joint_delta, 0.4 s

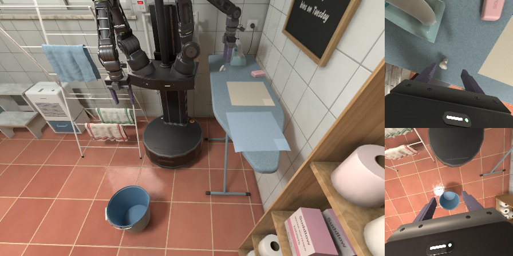R joints -51 23 -39 120 -7 47 12, 425 -111 902, 0 0 -100, -14 99 0, 75. L joints 101 -34 -17 136 0 60 -11, -56 423 977, 2 -3 -100, 96 27 1, 75. Torso joints 528. Camera 1143 380 1467, -71 -11 -70, -16 99 -1

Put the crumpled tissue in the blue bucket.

R500500500500500500500500 L521501488510498494527500
